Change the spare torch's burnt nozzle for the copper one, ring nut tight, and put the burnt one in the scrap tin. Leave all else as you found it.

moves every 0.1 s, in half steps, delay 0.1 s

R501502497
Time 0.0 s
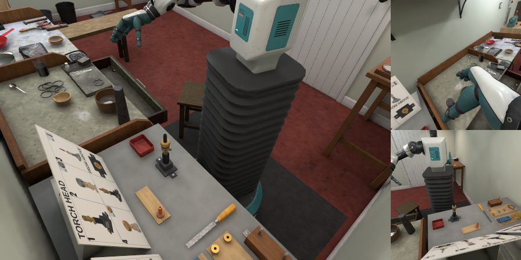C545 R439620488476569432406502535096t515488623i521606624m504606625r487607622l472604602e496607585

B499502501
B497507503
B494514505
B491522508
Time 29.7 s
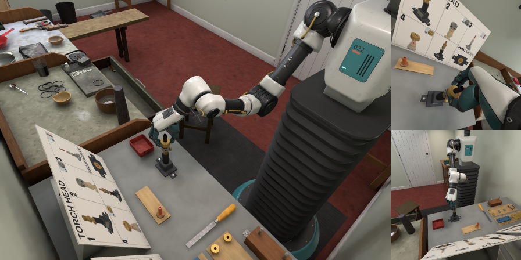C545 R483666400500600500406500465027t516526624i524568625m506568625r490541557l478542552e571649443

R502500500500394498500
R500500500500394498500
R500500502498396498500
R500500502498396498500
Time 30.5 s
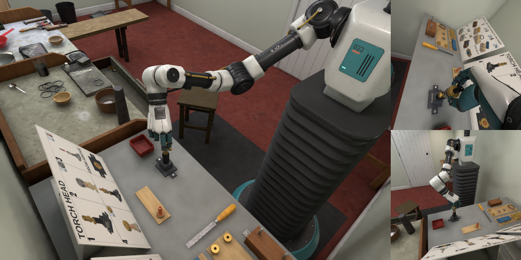C545 R483666400499600500527500404027t516526624i524568625m506568625r490543556l478542551e546631450

R500500500502444500500
R502500500502452500500
R504498499502472500500
hold
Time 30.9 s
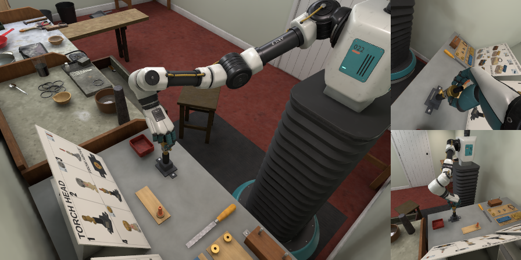C545 R483666400499600499564500423027t516526624i524569625m506568625r490543556l478542551e540616439

hold
Rt498510497i499494499
R502500500502506500500t499504499i500497499m500498499
R502500500502524500500t500499500i500501500m500501500
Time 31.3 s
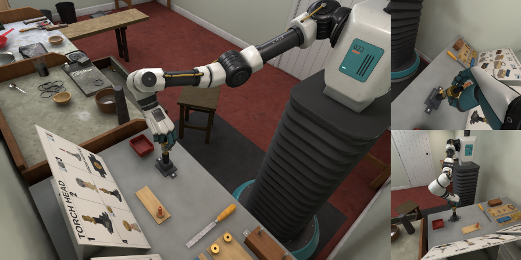C545 R483666400500600499566500425027t516526624i524569625m506568625r490543556l478542551e539615438

R502500502502544500500t500498500i500503500m500503500
R502500502500554500500t500496500i500504500m500504500
R504502501500562500500
R504502499500578500500t500497500m500502500r500499501l500500501
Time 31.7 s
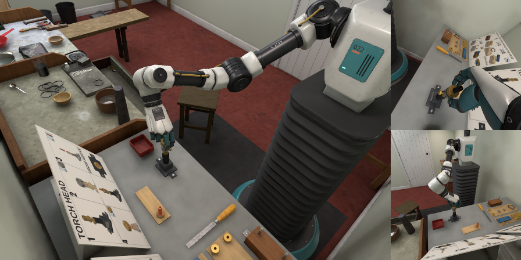C545 R483666400499600500540500408035t516522624i524572625m506572625r490543556l478542551e543625445

R504502499500594500500r500498504l500498504
R504502499498602500500l500499503
R506502499498604500500m501501500r500499506l500499504
R505502497500604500500r500499505l501500503
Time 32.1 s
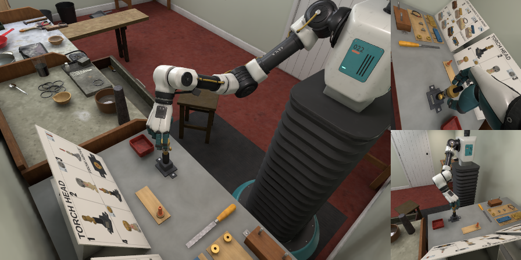C545 R483666400500600500474500403038t515520624i524573625m506573625r490541560l478541554e554639456

R504500497500606500500r500499504l501500503
R502500498500606500500
R502502498502606500500r500500502l500500502
R502502498502606500500
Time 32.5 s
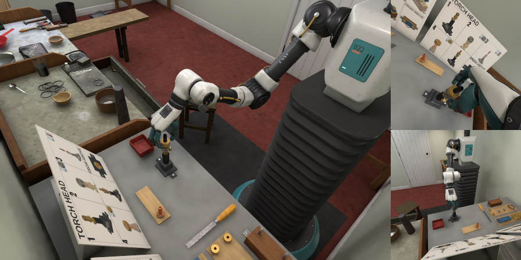C545 R483666400500600499415500447038t515520624i524573625m507574625r490540564l478540557e567649450

R504502497502606500500
R502502498504604501500l501499501
R501502496504604499500
R501502496504606499500
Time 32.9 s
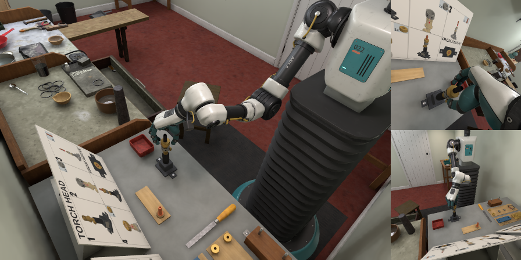C545 R483666400500600499402500520038t515520624i524573625m507574625r490540566l479540559e573648434

R501500496502608500500
R504500497502606500500
R502498498502602500500
R502498498502592498500
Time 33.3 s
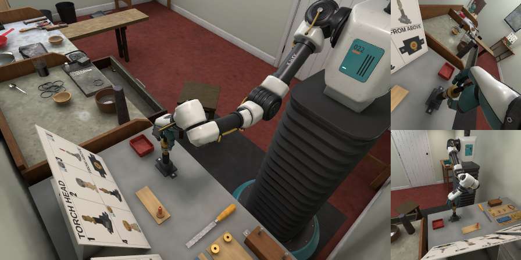C545 R483666400500600499443501582038t515520624i524573625m507574625r490540566l479539559e567637421

R502498500502580498500
R502500502502562500500
R502500502500534500500
hold
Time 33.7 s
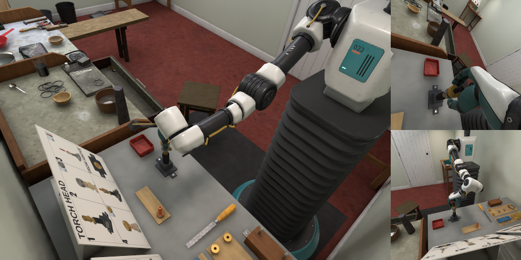C545 R483666399500600500491500600038t515520624i524573625m507574625r490540566l479539559e556619414

R502498500500500500500
hold
hold
Rt500505500i500496500m500495500
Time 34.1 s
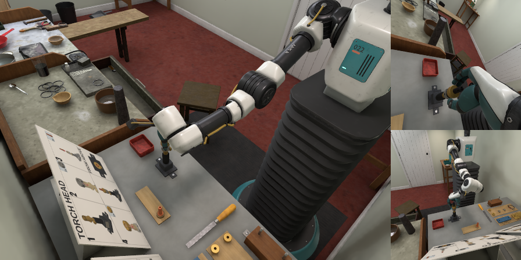C545 R483666400500600500492500600038t515520624i524573625m507574625r490540566l479539559e555617413

R504502499
R504502499500498500500i500496500m500495500
Rt499504500i500496500m500498500
Rt500501500i499500500
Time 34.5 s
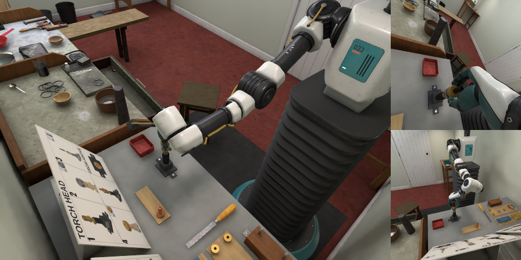C545 R483666400500600500491500600030t516524624i524569625m507569625r490540566l479539559e555617414

R502502498500494500500t500507499i499498500m500497499r500500499l500500499
R502502498500468500500t501512497i499495499m499494498r500500497l500500497
R502502500498440500500t501513497i499493499m499493498
R504502501498420502500t501513496i499492498m500491497r500500497l500500497
